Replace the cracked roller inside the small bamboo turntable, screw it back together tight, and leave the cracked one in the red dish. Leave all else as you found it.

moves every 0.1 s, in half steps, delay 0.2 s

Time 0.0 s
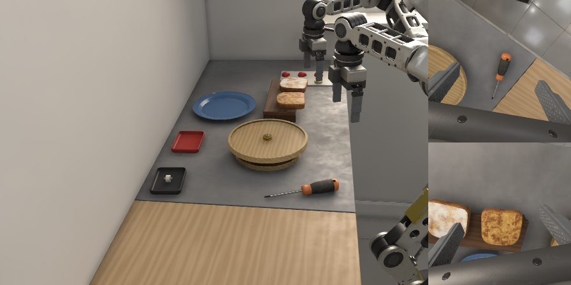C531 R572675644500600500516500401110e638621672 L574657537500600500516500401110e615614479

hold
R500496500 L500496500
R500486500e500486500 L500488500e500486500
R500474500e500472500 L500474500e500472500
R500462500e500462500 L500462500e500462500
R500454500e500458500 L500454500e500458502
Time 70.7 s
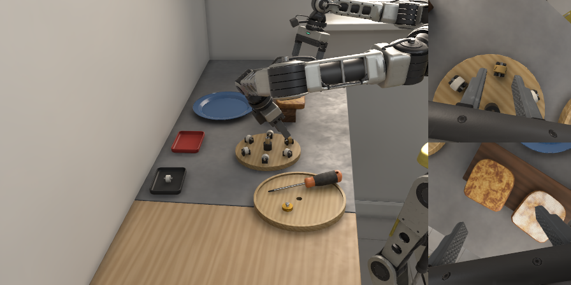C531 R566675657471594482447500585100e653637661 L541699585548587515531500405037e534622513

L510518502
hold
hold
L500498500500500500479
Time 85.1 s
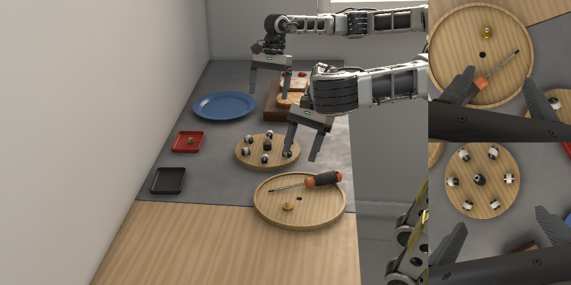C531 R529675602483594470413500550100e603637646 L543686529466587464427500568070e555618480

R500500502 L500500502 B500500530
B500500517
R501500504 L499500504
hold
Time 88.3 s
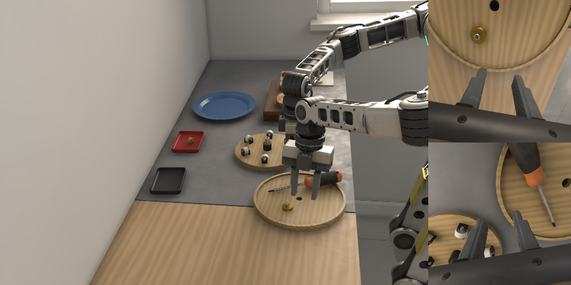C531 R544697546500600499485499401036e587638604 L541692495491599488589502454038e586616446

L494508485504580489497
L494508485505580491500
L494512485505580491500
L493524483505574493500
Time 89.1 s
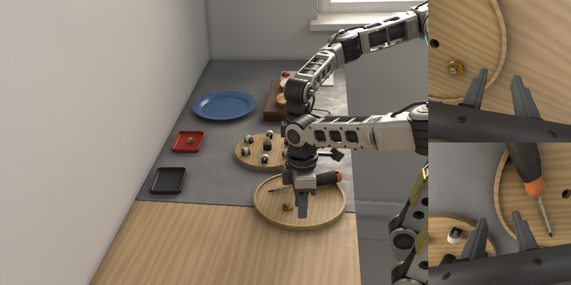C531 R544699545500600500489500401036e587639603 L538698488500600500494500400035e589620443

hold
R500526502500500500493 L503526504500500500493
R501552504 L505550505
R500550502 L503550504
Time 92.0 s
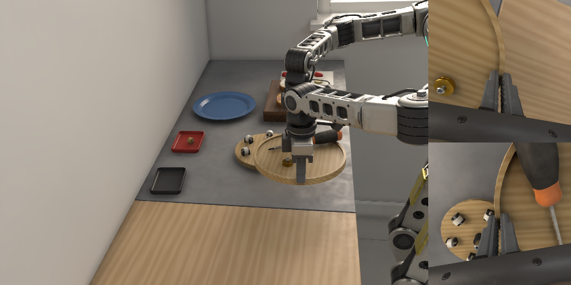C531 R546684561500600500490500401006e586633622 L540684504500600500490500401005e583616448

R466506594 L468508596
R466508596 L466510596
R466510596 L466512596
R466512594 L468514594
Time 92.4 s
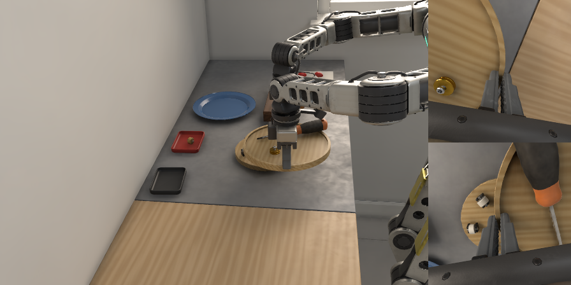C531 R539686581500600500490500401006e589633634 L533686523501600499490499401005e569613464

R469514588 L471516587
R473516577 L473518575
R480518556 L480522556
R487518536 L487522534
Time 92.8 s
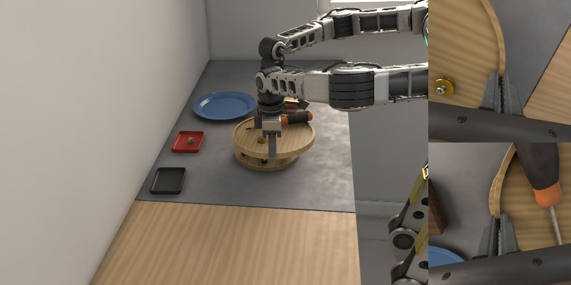C531 R533689601500600499490500401006e592634642 L526689543501600499490499401005e560615483

R495512517 L494514515
L497504505
hold
hold
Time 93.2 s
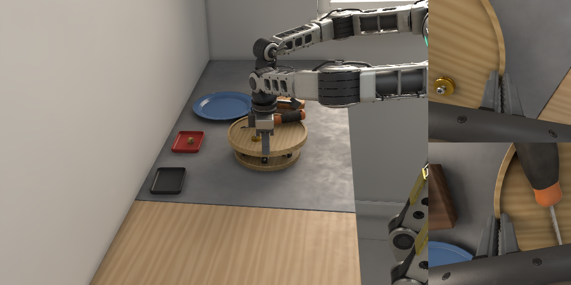C531 R530693609500600499490499401006e593635644 L523693552501600500490500401005e558618492

R498500500 L500500498
R498502500 L500504498
R498508500 L500508498
R500510500 L500512498e499500504
R500506500
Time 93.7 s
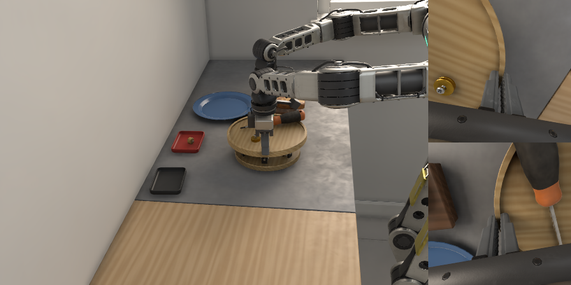C531 R530694610500600500490500401006e593635644 L523694552500600500490500401005e558618492

R498506502
hold
hold
R500504502 L500504500
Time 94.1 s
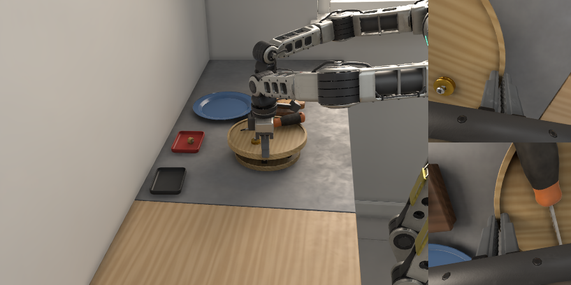C531 R530696609500600500490500401006e593636643 L523695552501600500490500401005e557619492

R500510502 L500510500
R500514502 L500514500
R498512502 L500512500
hold
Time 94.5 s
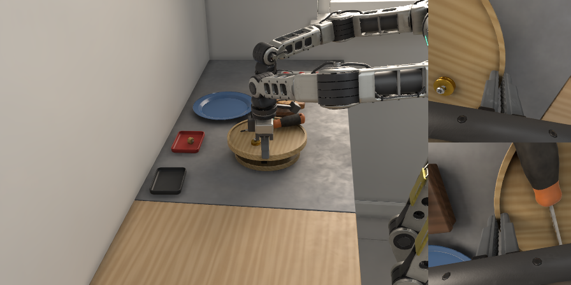C531 R530697609500600500489500401006e593637643 L523697552500600500489500401005e557619493

hold
R500502502500502500524 L500500500500502500524
hold
hold
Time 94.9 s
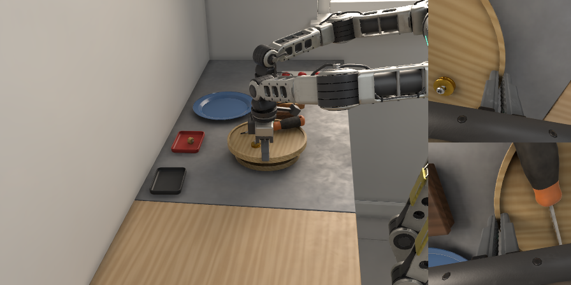C531 R530698609500600500490500401006e593637643 L523698552500600500490500401005e557620493

hold
R500498498 L500498500
R500486498 L500484500
R500468498496500501500 L500470502500496500500
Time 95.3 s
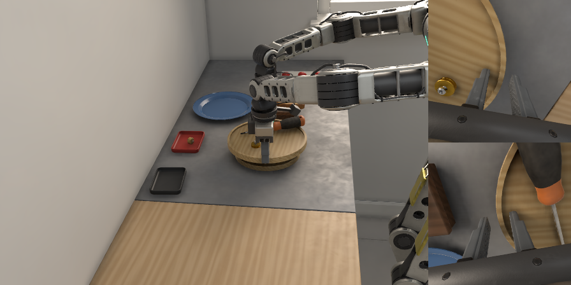C531 R529698610500600500489500401030e593637643 L523698552500600500489500401029e557620493

R503448493479506509500 L497458509504474497500
R504436485458514518500 L495454517509452495506
R507440481440524519500 L494462525511436492500
R511450476428530517504 L492472528511430490508
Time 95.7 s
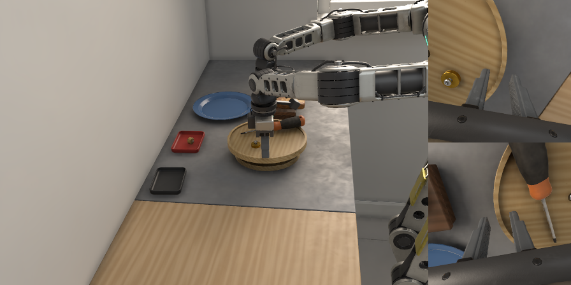C531 R530692609497600493487493401030e595635647 L523693552501600501497501400029e558618492

R512456474425534513500 L489476532510428488500
R516458473424538506504 L487480534510428488507e498494516
R520464475425540499500 L489484534508430487500e497492523
R521468477426540493504 L487488536507430483505
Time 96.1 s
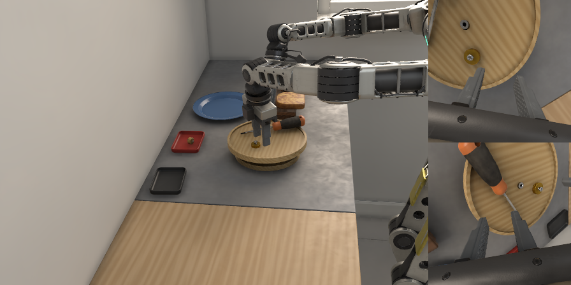C531 R532680604477583449472444422034e609642663 L521685558505599511547507412043e557616494

R523472478427542489500 L487500536509432482500
R523478480429544485505 L487510534507438483500
R525486480430546480500 L493508521504462489500
R524492484434546478504
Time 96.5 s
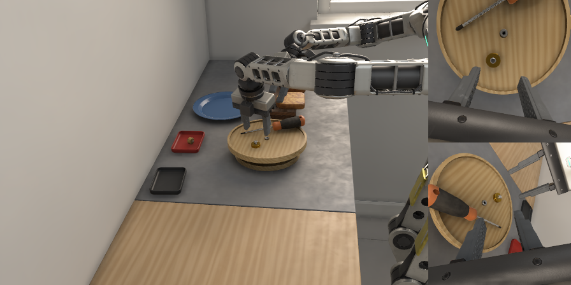C531 R536672599458547422452416475042e625655670 L518683566509597521586503449055e557616499

R520498487438546477500
R517502489440546477504
R515504492453536481500
R510502497468526487500
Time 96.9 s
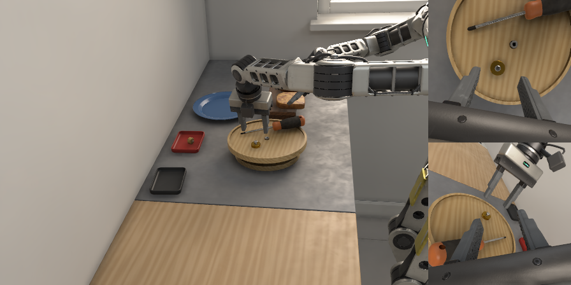C531 R541670595435516425441427535051e639663672 L517684569510597524593500464055e557618501

R504504501476522489500
R505508503480520489500
R506510501480518489500
R504512501471528484504
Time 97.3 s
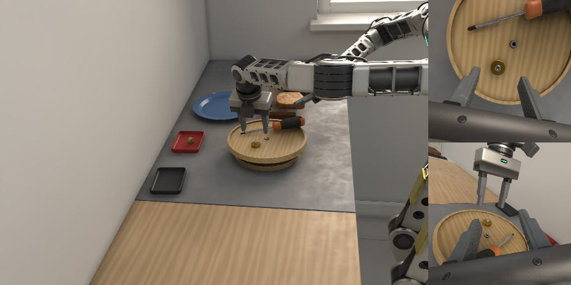C531 R544671594421505439446449567055e638654677 L517684569509597524593500463055e557618501

R506522501458544476500
R509536503453554471500
R507550507455556470500
R505544507468544479500
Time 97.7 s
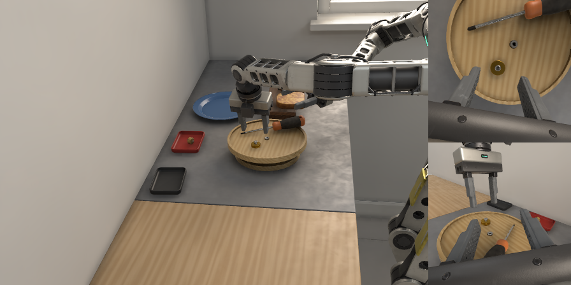C531 R545675594409504458459473587059e637658674 L517684569509597524593500463055e557618501

R503520506486522490500
R500504502
hold
hold
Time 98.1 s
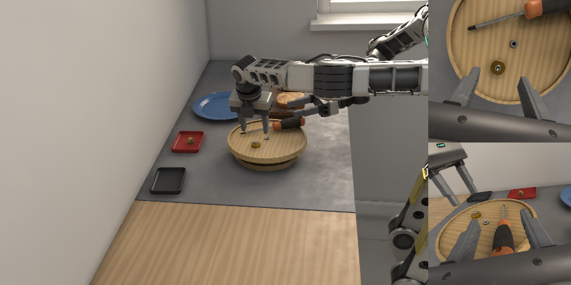C531 R547683595402512485485500599059e635668666 L517684569509597524593500463055e557618501

L499526506500500500490
L500552512
L502554512
L502542510
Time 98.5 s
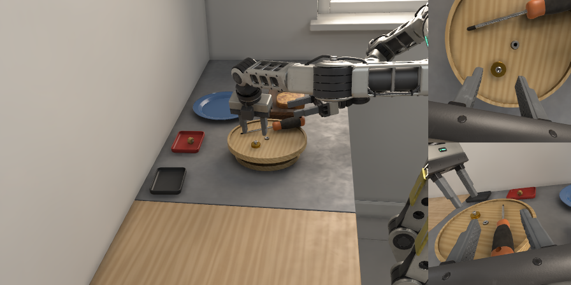C531 R547683595402512485485500599059e635668666 L517688570510597524593500463045e556619501

L503530508
L503522506
L500512502
hold
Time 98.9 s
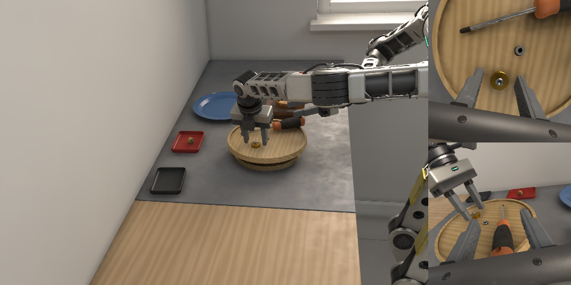C531 R547683595402512485485500599059e635668666 L518696572510597524593500463045e556624504

hold
L500500500500500500460
L500500500500500500460
L500500500500500500468
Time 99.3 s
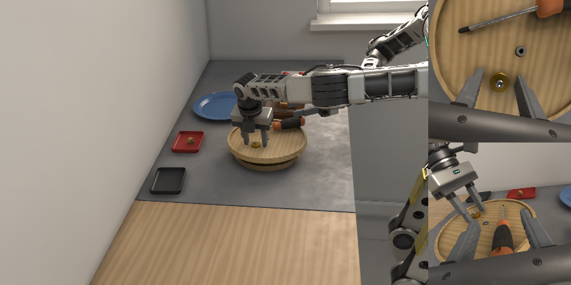C531 R546683595402512485485500599059e635668666 L518698572509597524593500463045e556625505

hold
hold
hold
hold
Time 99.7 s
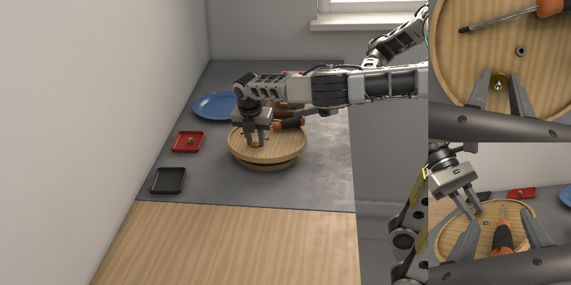C531 R546683595402512485485500599059e635668666 L518698572509597524593500463026e556625505

R495524497500502502495 L507480505
R491548493500504502500e495520479 L514464514
R489550492500504500500 L522468527
R485538494 L532482536
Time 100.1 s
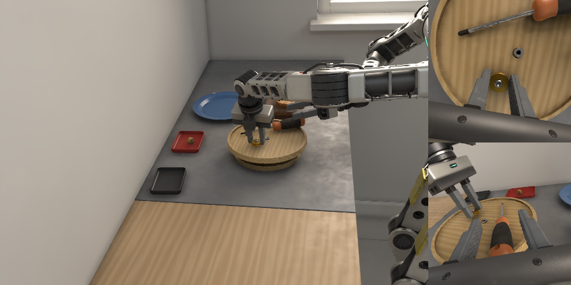C531 R546686595402511486486500599054e635669665 L519695573509597524593500463026e556624505

R483524496 L534498535
R483514496 L529510530
L517518520
L507518509
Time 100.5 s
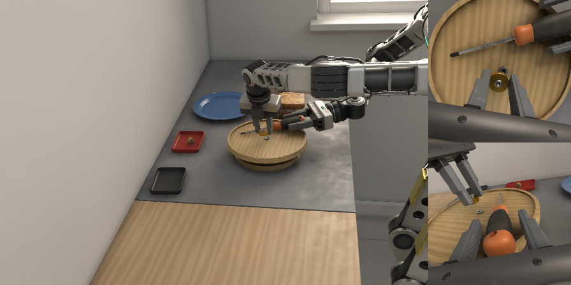C531 R542694594401511488488500599054e633673661 L525692580509597524593500463026e556621507

L505510503
hold
hold
R500500500500500500460
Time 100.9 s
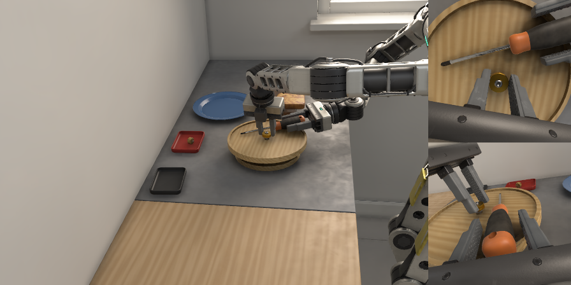C531 R542694594401511488488500599054e633673661 L527695582510597524593500463026e556623508

R500500500500500500460
R500500500500500500463
hold
hold
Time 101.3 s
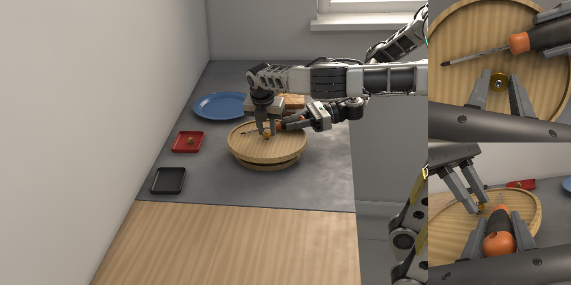C531 R542694594401511488488500599034e633673661 L527695582509597524593500463026e556623508

hold
L498502500
L498504500
L500510500
L500512500
L500508500
hold
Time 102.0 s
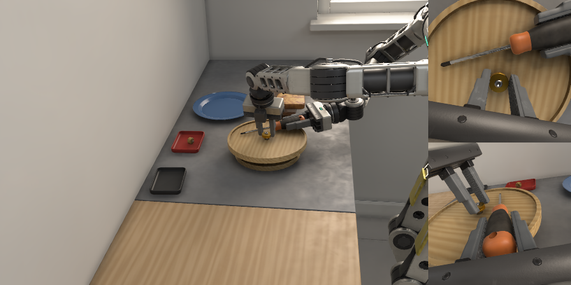C531 R542694594401511488488500599034e633673661 L527696582510597524593500463026e556623509

hold
hold
R500482500 L498504500
R500466500494502499500 L498504500500500500517
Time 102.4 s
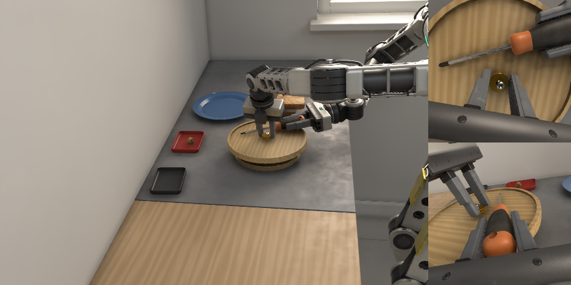C531 R542694594401511488488500599034e633673661 L527697582510597524593500463026e556624509

R498458500468506487500
R496460501440510475500 L498494500
R498462498429514470500e500500502 L500470498e499476496
R499464496426518469500e491500493 L499444492504498499507
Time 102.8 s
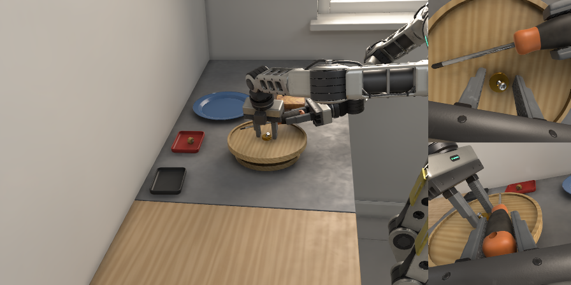C531 R542688594402514489490511599034e632672662 L527697582510597524593500463043e556624509

R499464494426522469500 L497440482532492495500
R499464494428524468500 L498454474559486491511
R499466492430528468500 L498474460571482487500
R499468494433532470500 L499488454575484485508
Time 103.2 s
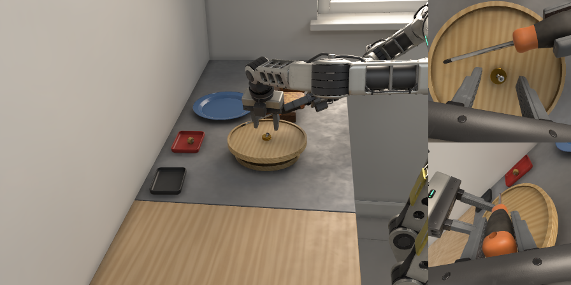C531 R541680593405530489511562577034e630672660 L527688581510594534594502466050e556620501

R497470494433534470500 L500500449574486483500
R495470495435536469500 L498508450574486481500
R495472495437540469500 L498518460574488481500
R495474493437544471500 L500526472568492482500
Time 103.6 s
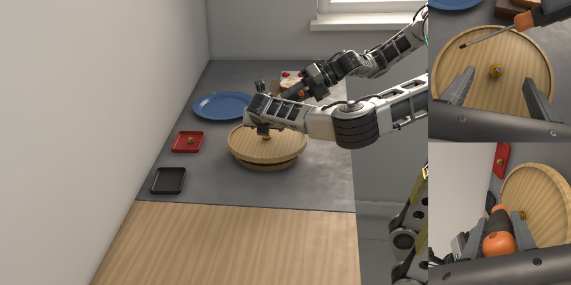C531 R541673592412547490542586530034e626675653 L526684571512561578598506480069e565636473

R495474493439546471500 L502520486543494487500
R495474493443548470500 L501508496517498495500
R493474493445552472500 L500500500504500499500
R491476493447556472500
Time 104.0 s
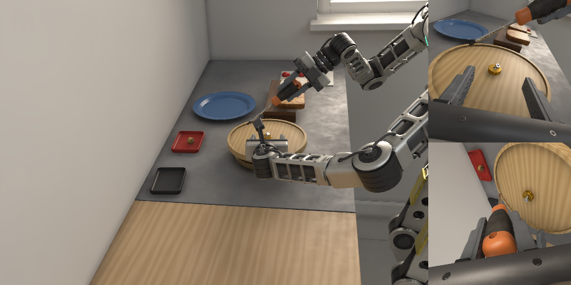C531 R540667590422561491561574472034e618679639 L526688564511519598599500489069e575656469

R491478493449556471500
R493480491451558473500
R493482493458556476500
R491484493464550477500e465466483
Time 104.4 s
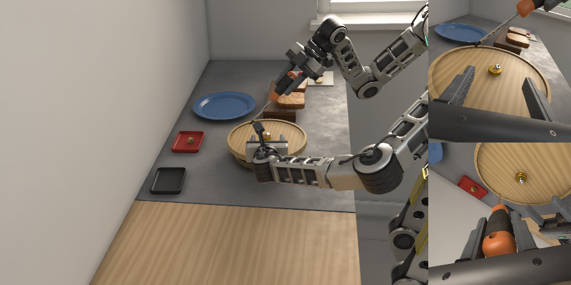C531 R538662589433574492552539424034e609677622 L526688564511517598599500489069e575657469

R491484493464552477500e453442550
R489486494464560475500e449424577
R489486494464566473500e456420559
R489486492464570475500e465426536
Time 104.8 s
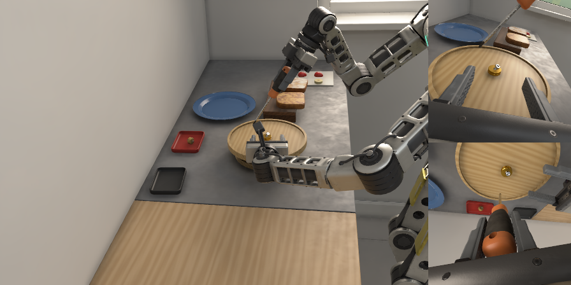C531 R536658587445583494519506402034e601669618 L526688564511517598599500489069e575657469

R487486492466572475500e470434519
R487488492470574474500e472438504
R487490492474574476500e475440494
R486490490478574475500e480442491 L500500500
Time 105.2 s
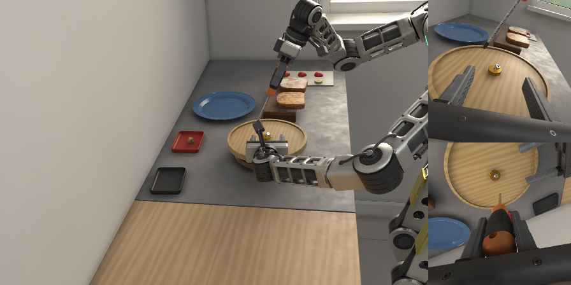C531 R534655585460591496466481408034e593653627 L526688564511517598599500489069e575657469

R486492490480576477500e480436491
R487494492484578476500e484436490
R487496492488578476500e488434486
R484498490490578477500e489432479
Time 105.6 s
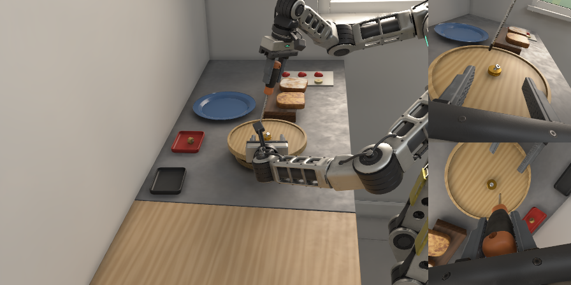C531 R530653583476597498419479445034e588639626 L526688564511517598599500489069e575657469

R485502492495576481500e492438475
R489506492497570482500e495448466 Le500500500
R493506493500554486500e497464466
R497504496501528494500
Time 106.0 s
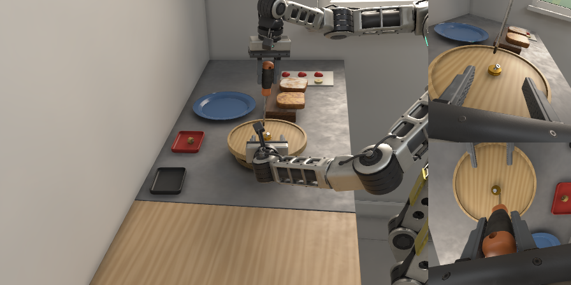C531 R527653581493600500400493502034e585625621 L526688564511517598599500489069e575657469

hold
hold
hold
hold
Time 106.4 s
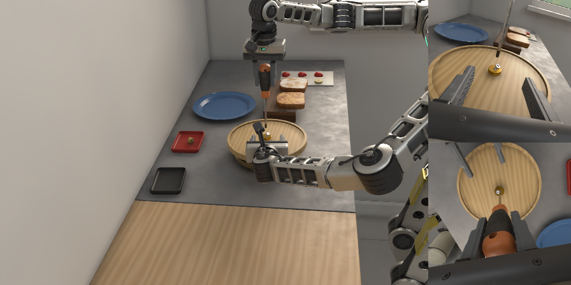C531 R526654580500600501404500527034e585620617 L526688564511517598599500489069e575657469

R512498537 L500488516467508509495e472444500
R525494573e512508589 L501476532436514518487e472444502
R534494592498500498500e520492606 L496474543426516519500e437386540
R532496580e526480593 L494490543424520518500e427362576
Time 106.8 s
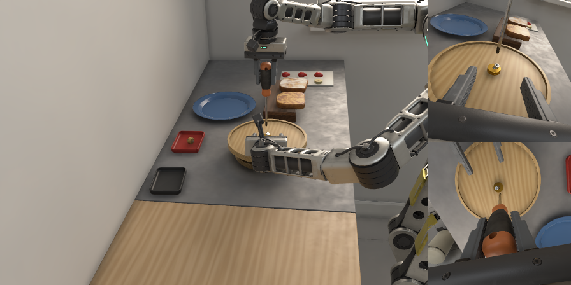C531 R528654585499600501404499526034e585621620 L526686566514533593599503484056e572652469

R519498548e519482556 L487504536418524519500
Re507492517 L491518532425522515500
L495516517455514509500
hold
